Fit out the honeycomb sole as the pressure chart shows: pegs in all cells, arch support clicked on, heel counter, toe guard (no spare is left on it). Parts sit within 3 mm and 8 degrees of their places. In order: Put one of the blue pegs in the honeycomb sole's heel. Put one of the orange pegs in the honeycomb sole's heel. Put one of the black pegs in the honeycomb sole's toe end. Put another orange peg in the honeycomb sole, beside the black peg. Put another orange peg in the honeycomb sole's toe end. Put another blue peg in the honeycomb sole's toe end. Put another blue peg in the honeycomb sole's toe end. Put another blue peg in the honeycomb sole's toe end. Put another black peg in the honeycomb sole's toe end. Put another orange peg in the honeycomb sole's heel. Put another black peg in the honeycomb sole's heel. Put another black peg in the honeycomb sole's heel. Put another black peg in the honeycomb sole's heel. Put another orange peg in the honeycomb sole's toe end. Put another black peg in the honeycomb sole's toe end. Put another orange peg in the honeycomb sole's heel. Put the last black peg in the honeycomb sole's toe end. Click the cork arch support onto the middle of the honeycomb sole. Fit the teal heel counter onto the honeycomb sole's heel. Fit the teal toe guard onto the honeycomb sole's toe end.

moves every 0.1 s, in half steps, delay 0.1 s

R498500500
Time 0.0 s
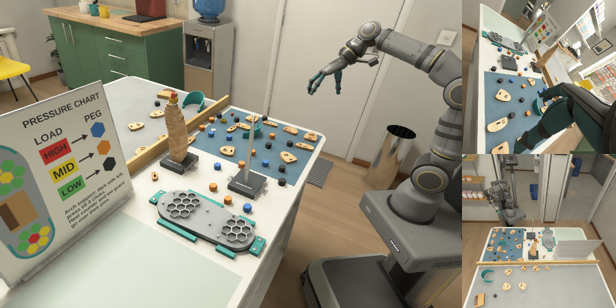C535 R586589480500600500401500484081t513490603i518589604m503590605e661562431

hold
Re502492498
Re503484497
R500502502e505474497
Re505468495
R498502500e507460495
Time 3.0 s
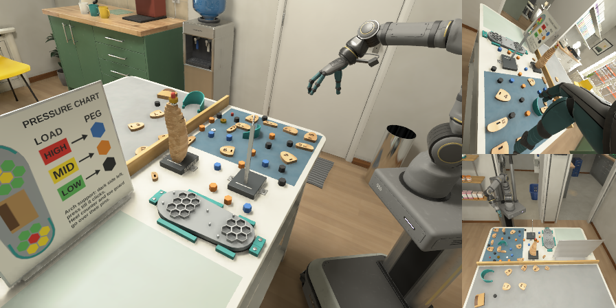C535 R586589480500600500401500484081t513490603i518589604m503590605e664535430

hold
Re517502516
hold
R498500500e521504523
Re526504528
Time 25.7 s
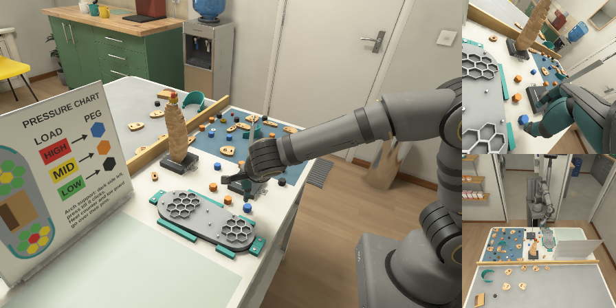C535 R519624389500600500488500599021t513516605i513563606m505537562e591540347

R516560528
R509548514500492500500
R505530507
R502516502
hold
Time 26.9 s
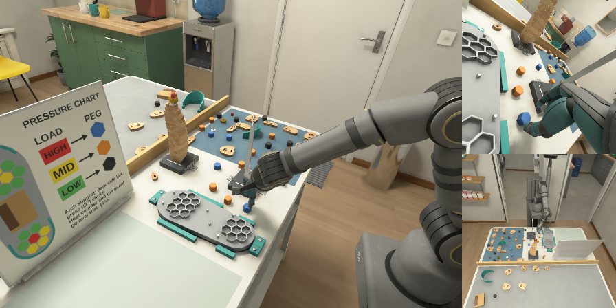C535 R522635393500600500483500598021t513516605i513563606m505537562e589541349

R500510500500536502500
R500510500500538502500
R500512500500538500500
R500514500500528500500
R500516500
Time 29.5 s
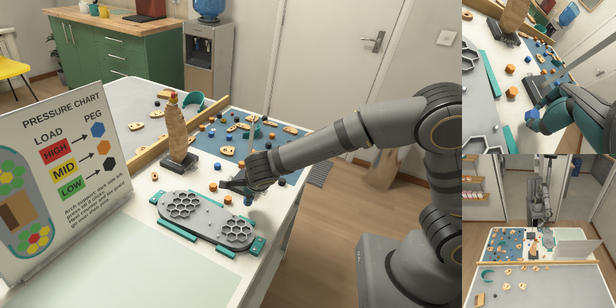C535 R521632392500600500507500600009t513524604i513553605m506537554e585543348

R485440456500456500500
R480458444500454498500
R477474437500452500500
R474490431500452500500
R474504431500452500500
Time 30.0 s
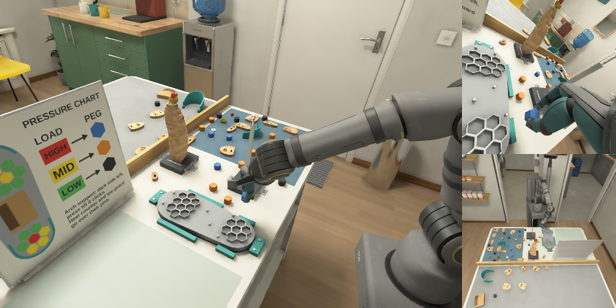C535 R518622383500600500478500597009t513524604i513553605m506537553e595539346

R476518433500452500500
R480534442498458500500
R486546454498466500500
R490548471498478500500
R495540485
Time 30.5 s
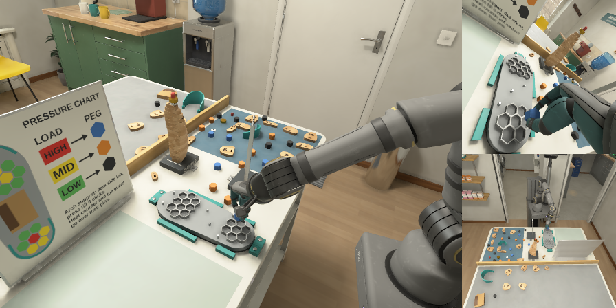C535 R514627371500600500451500587009t513524604i513553605m506537553e596538345

R497526493500494500500
hold
hold
hold
R500500502
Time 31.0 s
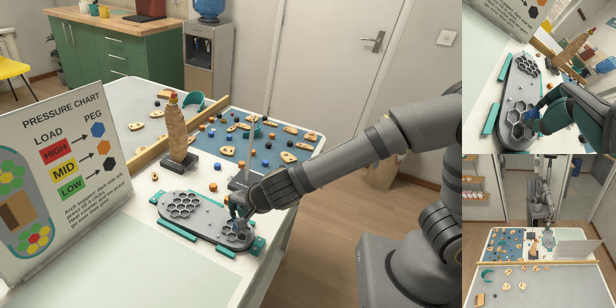C535 R513631369500600500448500585009t513524604i513553605m506537553e594539344

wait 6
R499506504
R499514504
R499518504
R499518504
R500514502
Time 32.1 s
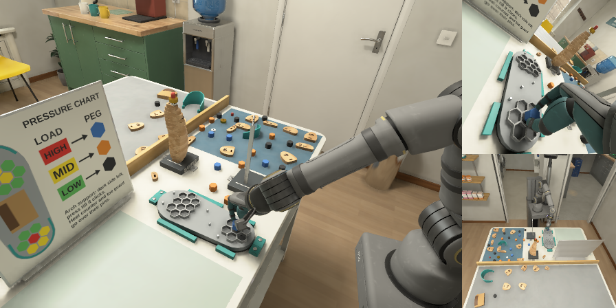C535 R513633370500600500448500585009t513524604i513553605m506537553e593540344

R500512502
R500510502
R500508502
R500508502
R500510502
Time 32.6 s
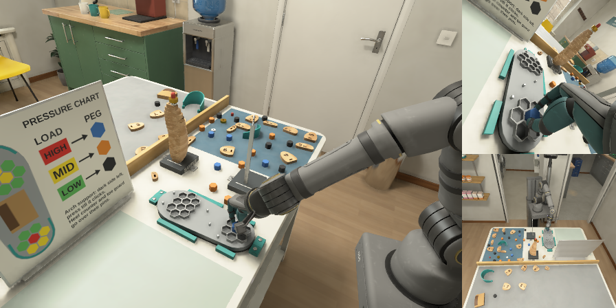C535 R513635370500600500448500585009t513523604i513553605m506537553e591540344

hold
hold
Rt502511497m500501499
hold
hold
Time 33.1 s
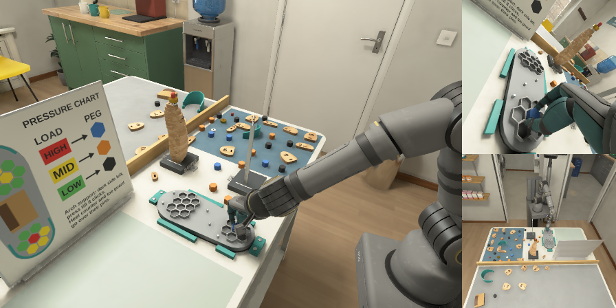C535 R513636370500600500448500585009t513523604i513553605m506537553e590540344

Rt500506499i500495499
Rt499500500i500499500m500499501
Rt500499500i500501500
Rt500498500i500501500
Rt500498500i500502500
Rt500498500i500503500
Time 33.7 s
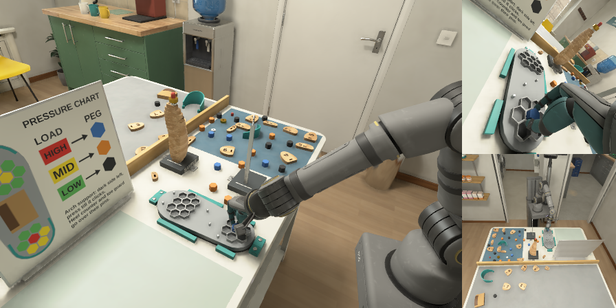C535 R513636370500600500448500585012t513521605i513554605m506537553e590541344

Rt500494500i500507500m500500503
Rt500496500i500507500m500500505
Rt500497500m500499506
Rm500500505
Rm500500504
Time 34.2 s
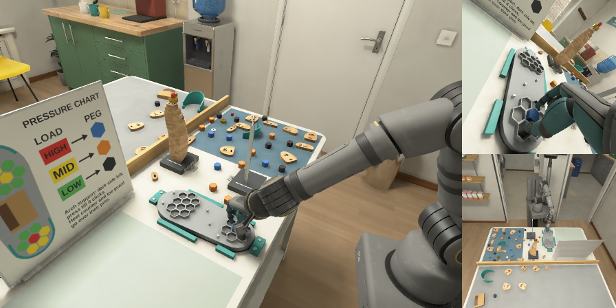C535 R513636370500600500448500585020t513517605i513562605m506536558e590541344

hold
hold
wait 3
R500488502
R499470504
R498446518500502500500
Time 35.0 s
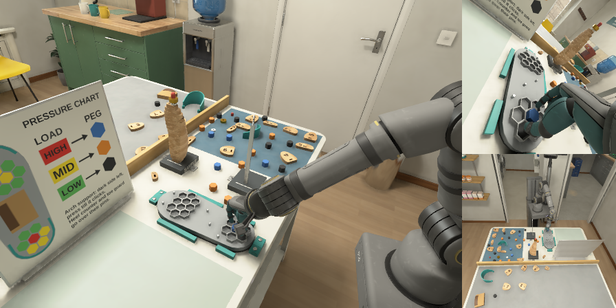C535 R513636370500600500448500585020t513516605i513562605m506536562e591540344

R493422541500504500500
R488420573500508500500
R481436604500510500500
R479470622500512500500
R477506628500514500500
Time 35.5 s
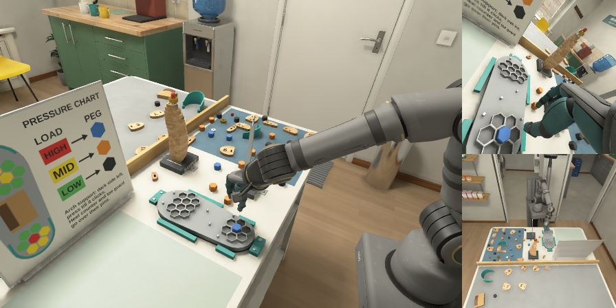C535 R511623381500600500451500587021t513516605i513562605m506536562e595539346

R481536613500512500500
R485558585500510502500
R492562554e459526526
R496556528
R499540512
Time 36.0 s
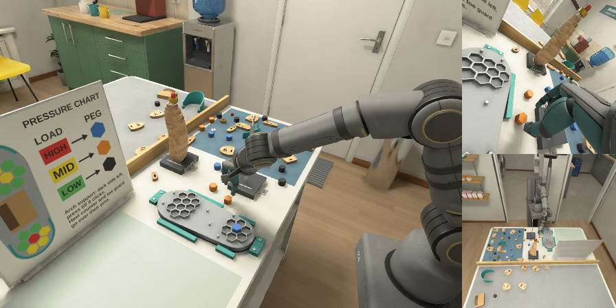C535 R508631399500600499457501590021t513516605i513562605m506536562e586544352

R501524504
hold
hold
hold
hold
hold
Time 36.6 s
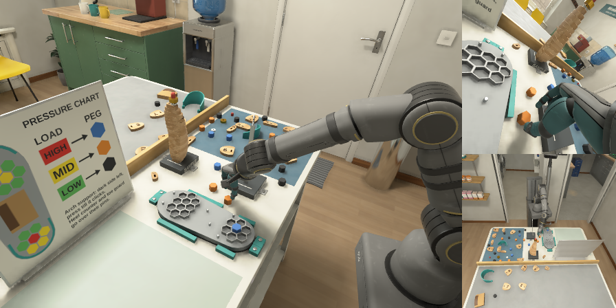C535 R508635400500600500458500591021t513516605i513562605m506536562e583545353

hold
R498512502
R496526501
R496534501
R498534502t500503500i500497500
R500528500t500509500i500491500
R500520500t500502500i500498500
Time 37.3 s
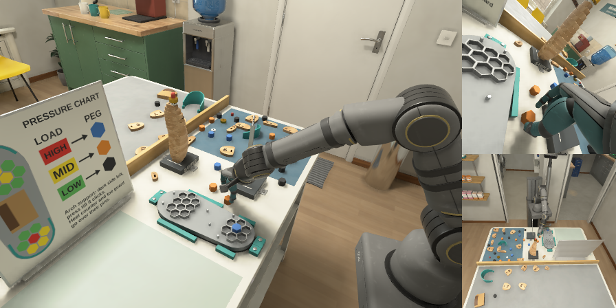C535 R508639400500600500458500591020t513517605i513562605m506536562e581547354

R500512500t500507499i500494499m500500499
Rt500503500i500496500m500500501
Rt500504500
Rt500499500i499500500
Rt500503499i500496499m500500499
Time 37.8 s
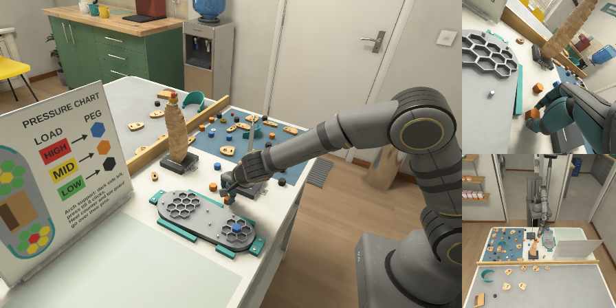C535 R508642400500600500458500591010t513523605i513555606m506536562e580548353

Rt500508498i501492497m500500497
Rt501510497i502491497
Rm500500497
Rt501511497i502491497m500500497
Ri501490497
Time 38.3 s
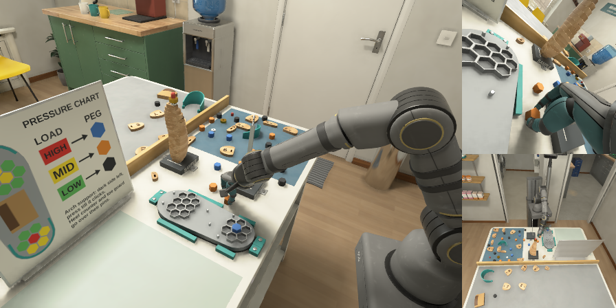C535 R508642400500600500458500591008t513524604i513554605m506536560e580548353

R500496502m500500497
R500482502
R500460500
R500428498500498500500m500500498
R504400491500496500500
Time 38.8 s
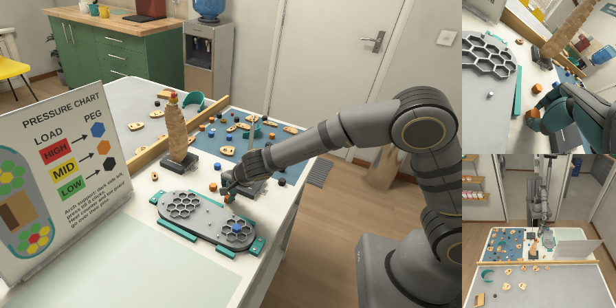C535 R508640400500600500458500591008t513525604i513554605m506537556e581547353

R514398466500494498500
R526410440500492498500m500501498
R539442410500490498500
R545470389500490500500
R549496382500490500500
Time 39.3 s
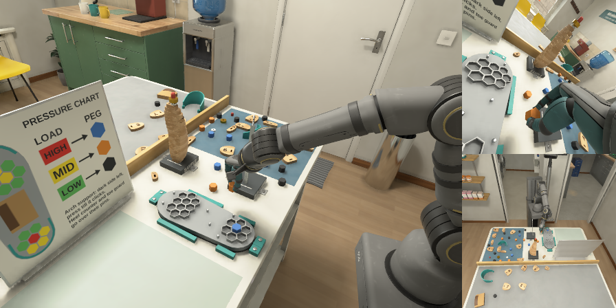C535 R511623392500600500454500589008t513525604i513554605m506537553e592540350

R546516387500490500500
R539536410
R527548436498494498500
R517550463
R508542481
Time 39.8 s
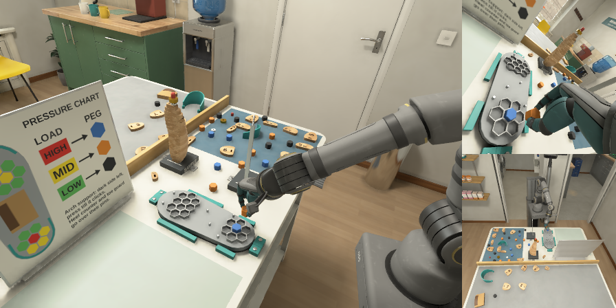C535 R519626373499600500449499586009t513525604i513554605m506538553e601537345

R504528491
hold
R500506500
hold
hold
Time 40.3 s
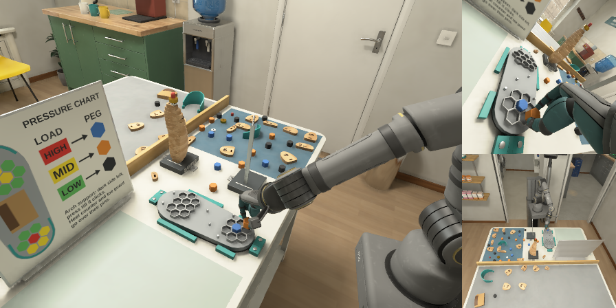C535 R520631370500600500448500585009t513525604i513554605m506538553e599537345

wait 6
R498506500
R498514500500498500500
R498518500
R498516500
R500512500
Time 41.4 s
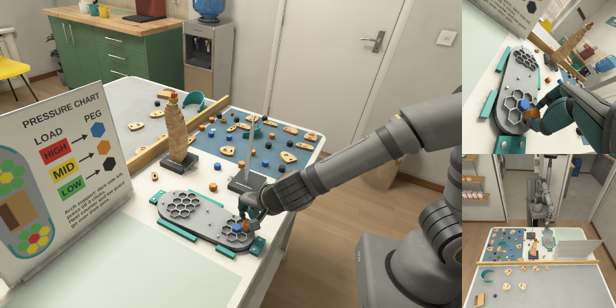C535 R520633370500600500448500585009t513525604i513554605m506538553e597538345

R500510502
R500510502
R500510502
R500510502
R500510502
